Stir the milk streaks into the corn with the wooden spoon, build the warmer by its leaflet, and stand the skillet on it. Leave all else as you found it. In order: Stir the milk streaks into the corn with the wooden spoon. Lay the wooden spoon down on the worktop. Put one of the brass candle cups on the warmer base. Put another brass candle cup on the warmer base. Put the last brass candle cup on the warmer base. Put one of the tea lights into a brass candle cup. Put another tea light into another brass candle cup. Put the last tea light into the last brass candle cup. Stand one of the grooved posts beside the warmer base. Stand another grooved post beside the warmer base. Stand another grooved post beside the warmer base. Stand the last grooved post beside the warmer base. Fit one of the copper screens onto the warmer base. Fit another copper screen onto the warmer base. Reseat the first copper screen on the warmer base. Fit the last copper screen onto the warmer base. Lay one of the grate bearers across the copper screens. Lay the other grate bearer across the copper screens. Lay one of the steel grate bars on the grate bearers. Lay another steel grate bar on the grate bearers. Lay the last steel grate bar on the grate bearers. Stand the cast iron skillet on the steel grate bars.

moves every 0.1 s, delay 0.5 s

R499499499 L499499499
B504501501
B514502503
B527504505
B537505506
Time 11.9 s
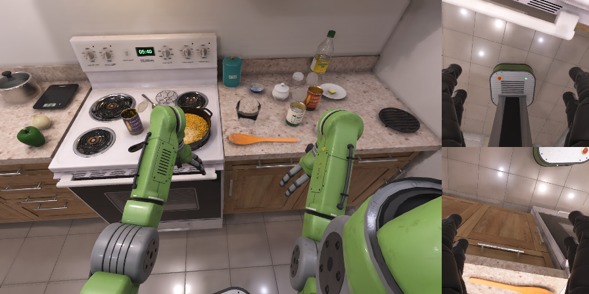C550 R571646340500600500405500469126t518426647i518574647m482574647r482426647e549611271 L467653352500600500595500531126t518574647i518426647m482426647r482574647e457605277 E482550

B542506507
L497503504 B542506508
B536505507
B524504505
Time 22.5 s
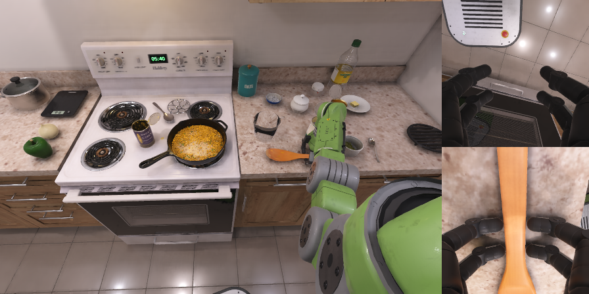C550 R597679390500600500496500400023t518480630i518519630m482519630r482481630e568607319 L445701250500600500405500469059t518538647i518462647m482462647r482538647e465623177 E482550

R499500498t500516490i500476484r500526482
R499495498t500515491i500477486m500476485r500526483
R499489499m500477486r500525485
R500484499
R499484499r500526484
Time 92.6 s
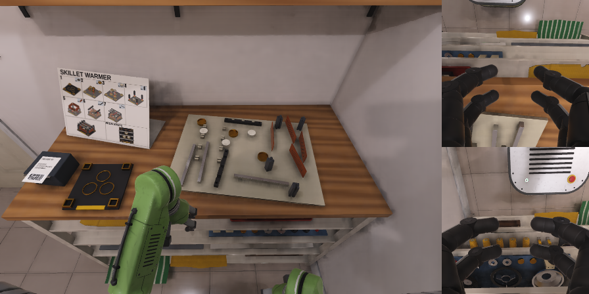C549 R549702268500600500400500500034t519475630i518525631m482525631r482475630e557626194 L468655313500600509400500500043t518530647i518470646m482470646r482530646e452624241 E500549

B500500500
B502499500
B503498500
B504497500
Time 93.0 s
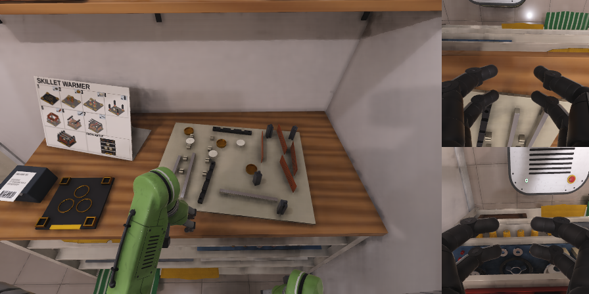C549 R548702267500600500400500499034t519475630i518525631m482525631r482475630e555626190 L468655312500600509400500500043t518530647i518470646m482470646r482530646e449624237 E500549

B504496500
B505496500
B505496500
B505495500
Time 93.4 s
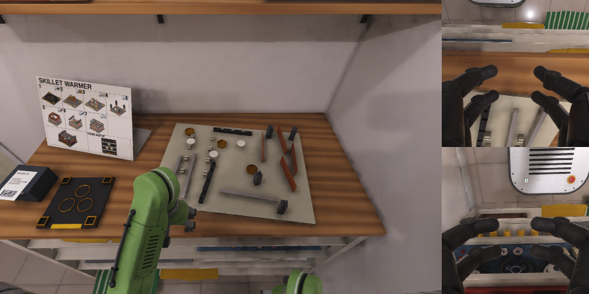C548 R550702269500600501400500500034t519475630i518525631m482525631r482475630e557626194 L469655314500599510400500500043t518530647i518470646m482470646r482530646e452624241 E500549

B506495500
B507495500
B507494500
L500500501 B508494500
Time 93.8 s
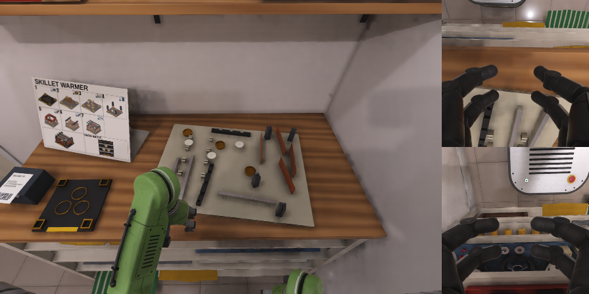C549 R549702268500600501400500499034t519475630i518525631m482525631r482475630e556626193 L468655313500600510400500500043t518530647i518470646m482470646r482530646e451624239 E500549

B508494500
B508493500
B508493500
B508493500
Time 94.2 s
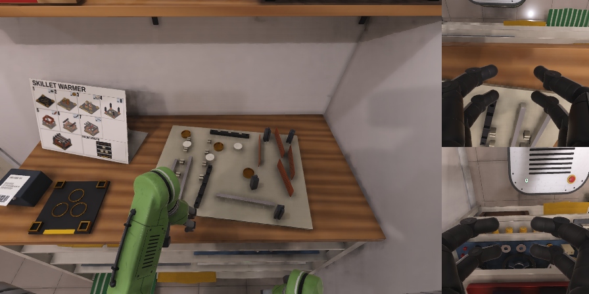C548 R549702269500600501400500499034t519475630i518525631m482525631r482475630e556626193 L469655313500600510400500500043t518530647i518470646m482470646r482530646e451624240 E500549

B508493500
B509493500
B509494500
B508494500
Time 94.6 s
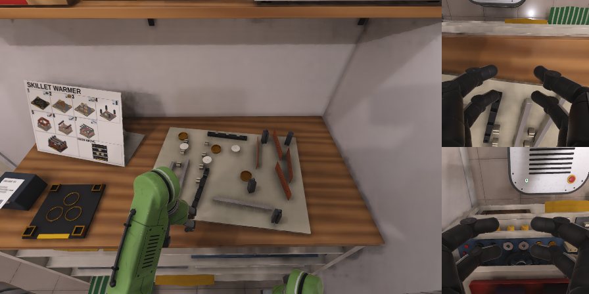C548 R549702268500600501400500499034t519475630i518525631m482525631r482475630e556626193 L469655313500600510400500500043t518530647i518470646m482470646r482530646e451624240 E500549

B508494500
B508494500
B507494500
B507494500
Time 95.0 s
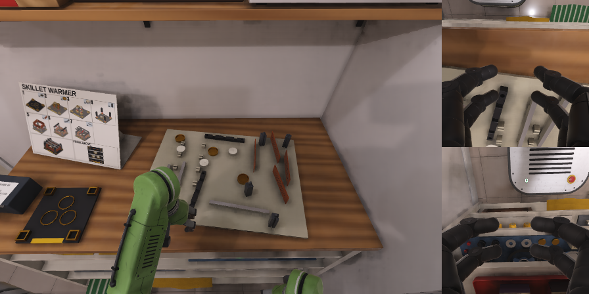C548 R549702269500600501400500499034t519475630i518525631m482525631r482475630e556626193 L468655314500600510400500500043t518530647i518470646m482470646r482530646e451624240 E500549

B507494500
B506495500
B505496500
B505496500
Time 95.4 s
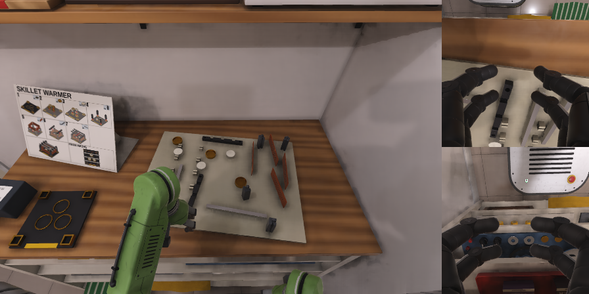C548 R549702268500600501400500499034t519475630i518525631m482525631r482475630e556626193 L469655313500600510400500500043t518530647i518470646m482470646r482530646e451624240 E500549

B505496500
B504497500
B503498500
B502498500
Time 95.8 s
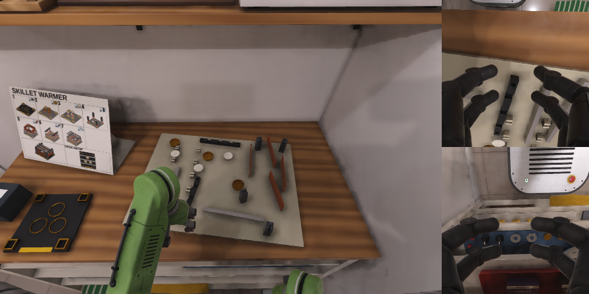C549 R549702268500600501400500499034t519475630i518525631m482525631r482475630e556626193 L468655313500600510400500500043t518530647i518470646m482470646r482530646e451624239 E500549

hold
hold
hold
hold
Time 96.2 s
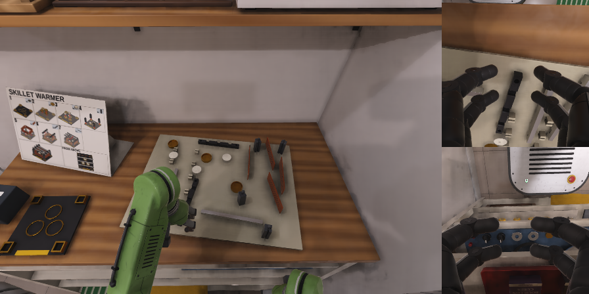C549 R549702268500600501400500499034t519475630i518525631m482525631r482475630e556626193 L468655313500600510400500500043t518530647i518470646m482470646r482530646e451624239 E500549

hold
hold
hold
hold
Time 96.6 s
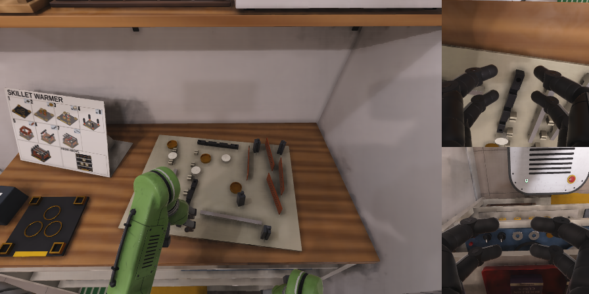C548 R549702268500600501400500499034t519475630i518525631m482525631r482475630e556626193 L468655313500600510400500500043t518530647i518470646m482470646r482530646e451624239 E500549

hold
hold
hold
hold
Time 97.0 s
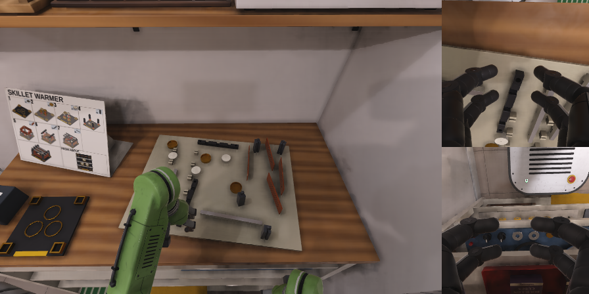C548 R549702268500600501400500499034t519475630i518525631m482525631r482475630e556626193 L468655313500600510400500500043t518530647i518470646m482470646r482530646e451624239 E500549

hold
hold
hold
hold
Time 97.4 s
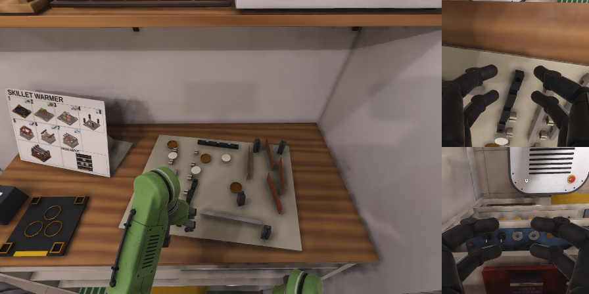C548 R549702268500600501400500499034t519475630i518525631m482525631r482475630e556626193 L468655313500600510400500500043t518530647i518470646m482470646r482530646e451624239 E500549

hold
hold
hold
hold
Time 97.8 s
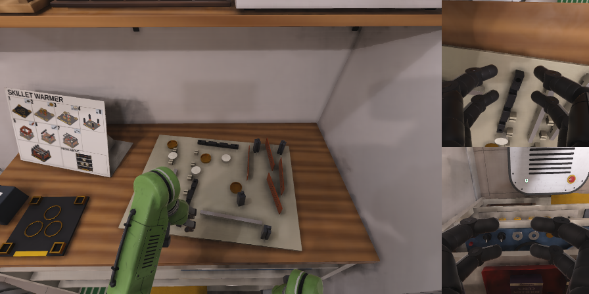C548 R549702268500600501400500499034t519475630i518525631m482525631r482475630e556626193 L468655313500600510400500500043t518530647i518470646m482470646r482530646e451624239 E500549

L505494510500501500500
Re500501500 L511488522499502500500e506484523
L518490535499503500500e510482536
Re500499500 L524495543499503500500e513488544
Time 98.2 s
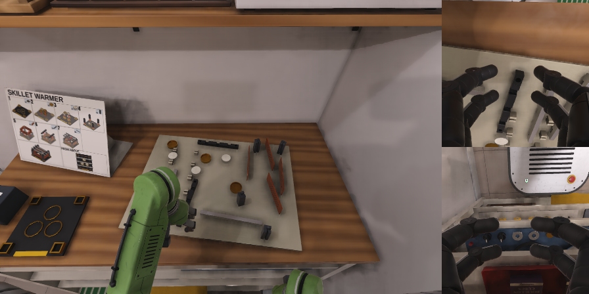C548 R549702268500600501400500499034t519475630i518525631m482525631r482475630e556626193 L468655313500600510400500500043t518530647i518470646m482470646r482530646e451624239 E500549

L528498546499503500500e516493549
Re500502500 L530499545499504499500e517490546
L532499543500505499500
L535498540500505499500
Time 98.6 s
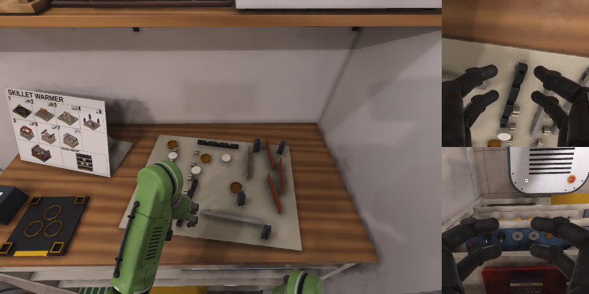C548 R549702268500600501400500500034t519475630i518525631m482525631r482475630e556626193 L472652320500600509400500502043t518530647i518470646m482470646r482530646e454619249 E500549

L538499535499505500500
L540499531499506500500
L540499523500506499500
L538499514500506499500
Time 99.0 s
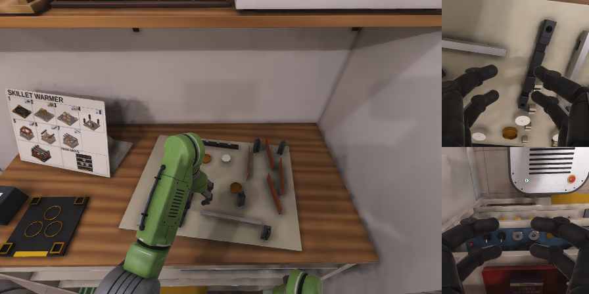C549 R549702268500600501400500499034t519475630i518525631m482525631r482475630e556626192 L484652339500600505400500507043t518530647i518470646m482470646r482530646e461615269 E500549

L535500505499506499500
L530502499499505500500
L521510496499504500500
L513518496500503499500
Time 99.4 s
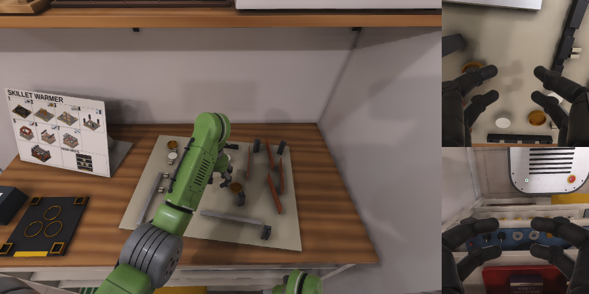C549 R549702268500600501400500499034t519475630i518525631m482525631r482475630e556626192 L500652353500600502401499515043t518530647i518470646m482470646r482530646e471610285 E500549

L505521497
L501518499
L499510499
hold
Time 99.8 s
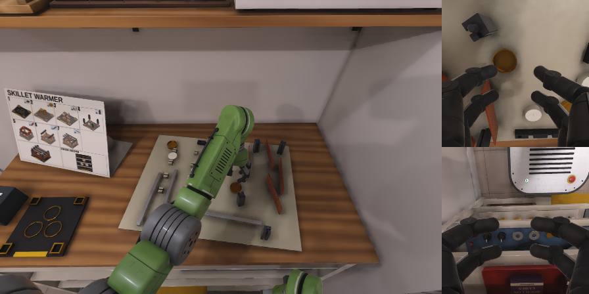C549 R549702268500600501400500499034t519475630i518525631m482525631r482475630e555626192 L514653355499600500403499523043t518530647i518470646m482470646r482530646e478608290 E500549

L499500499
hold
L499500498
L498506495
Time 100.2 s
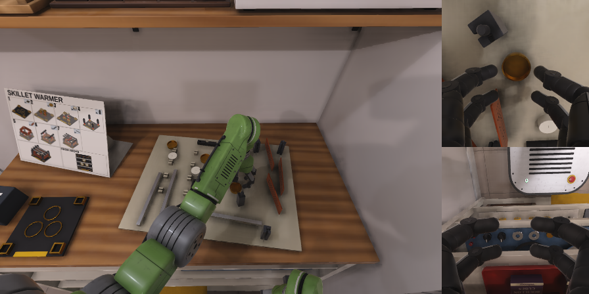C549 R549702268500600501400500499034t519475630i518525631m482525631r482475630e555626192 L516661355500600500403500525043t518530647i518470646m482470646r482530646e478612290 E500549

L497512492
L497514493
L498512495
L499508498
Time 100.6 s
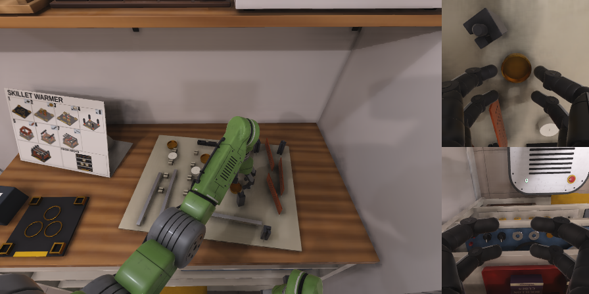C549 R549702268500600501400500499034t519475630i518525631m482525631r482475630e555626192 L516661355500600500403500525043t518530647i518470646m482470646r482530646e478612289 E500549

L499505499
hold
hold
Lt500497500i500502500m500502500r500498500
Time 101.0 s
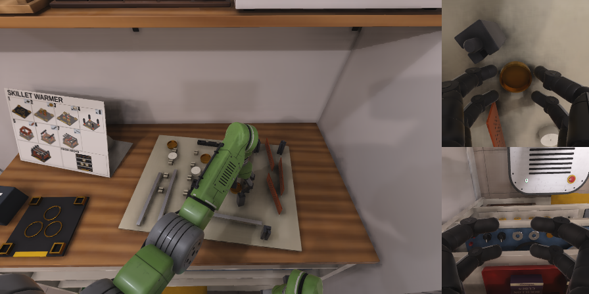C549 R549702268500600501400500499034t519475630i518525631m482525631r482475630e556626192 L516666353500600500403500525043t518530647i518470646m482470646r482530646e477616287 E500549

Lt500495500i500505500m500505500r500495500
Lt500495500
Lt500495500i500505500m500505500r500496500
Lt500495500i500504500m500504500r500496500
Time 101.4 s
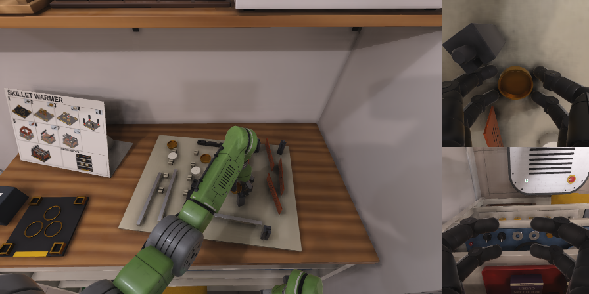C549 R549702268500600501400500499034t519475630i518525631m482525631r482475630e555626192 L516668353500600500403500525043t518530647i518470646m482470646r482530646e477617287 E500549

Lt500494500i500504500m500504500r500496500
Lt500494500i500504500m500504500r500496500
Lt500499499i500499500m500499500r500496500
Lt500495498i500506498m500506498r500495498
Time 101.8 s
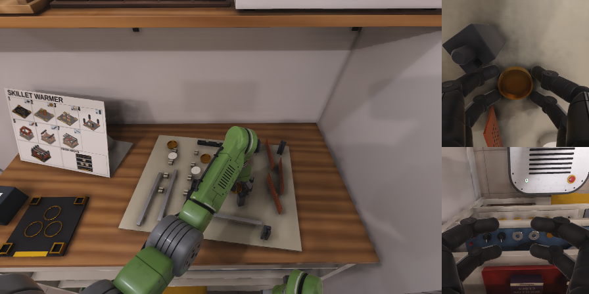C549 R549702268500600501400500499034t519475630i518525631m482525631r482475630e556626192 L515668352500600500403500525035t518525647i518474646m482474646r482526646e477617287 E500549

Lt500491497i500512496m500512496r500489496
Lt500488496i500518494m500518494r500484494
Lr500485495
hold
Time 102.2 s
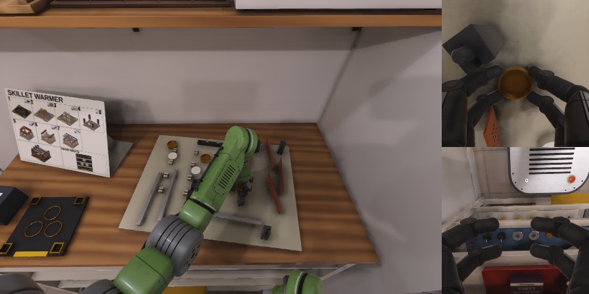C549 R549702268500600501400500499034t519475630i518525631m482525631r482475630e556626192 L515668353500600500403500525028t518522647i518477647m482477647r482523647e477616287 E500549

Li500515495m500515495
hold
hold
hold
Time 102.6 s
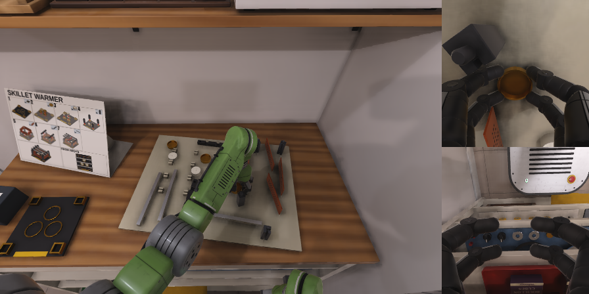C549 R549702268500600501400500499034t519475630i518525631m482525631r482475630e555626192 L515668352500600500403500525025t519520646i518479646m482479646r482521646e477617287 E500549

L500499499
hold
hold
hold
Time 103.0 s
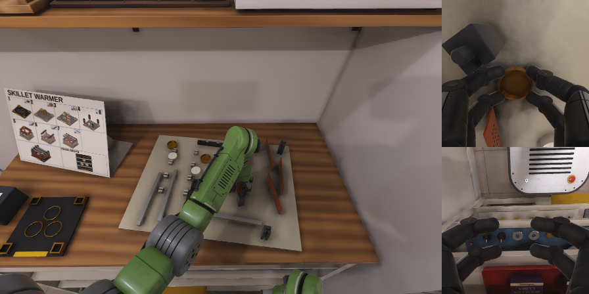C549 R549702268500600501400500499034t519475630i518525631m482525631r482475630e555626192 L515668352500600500403500525024t519520646i518479646m482479646r482521646e477617287 E500549

L496486501
L491474504500498500500
L478472511501494500500
L465477517501491500500
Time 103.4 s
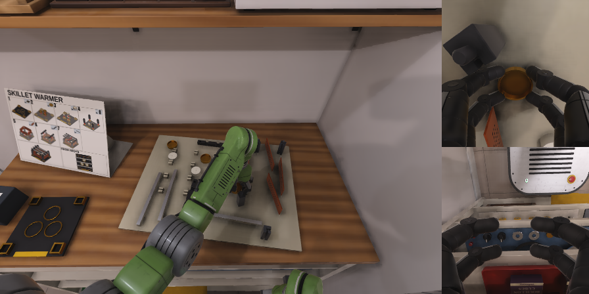C549 R549702268500600501400500499034t519475630i518525631m482525631r482475630e555626192 L516668352500600500403500525024t519520646i518479646m482479646r482521646e477617287 E500549

Re500501500 L455486520500489500500e483490509
L451494521500488500500e481493508
L448499519501487500500
L448499517501487500500
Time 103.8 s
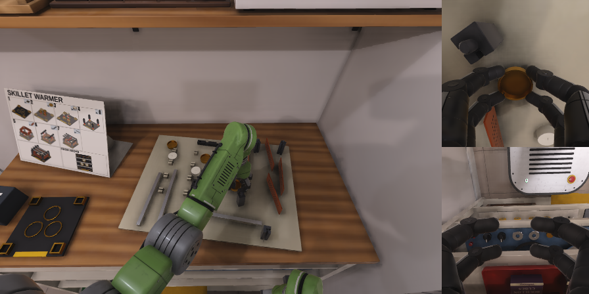C549 R549702268500600501400500499034t519475630i518525631m482525631r482475630e555626192 L513661354500600500403500522024t519520646i518479646m482479646r482521646e475613288 E500549

L447500514501488501500
L446499511501488501500
L445499508501487501500
L446499506501487501500
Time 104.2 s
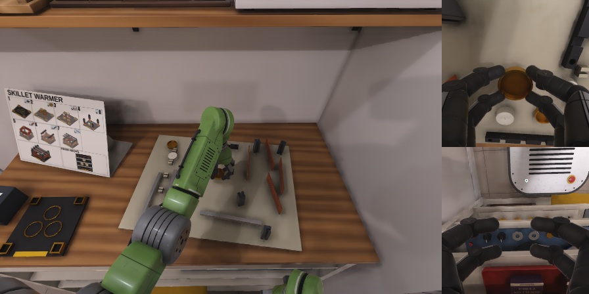C549 R549702268500600501400500499034t519475630i518525631m482525631r482475630e556627192 L494657363501600501400501506024t519520646i518479646m482479646r482521646e467611291 E500549

L446499504501488501500
L445499501501488501500
L445499498501487501500
L445499495501487501500
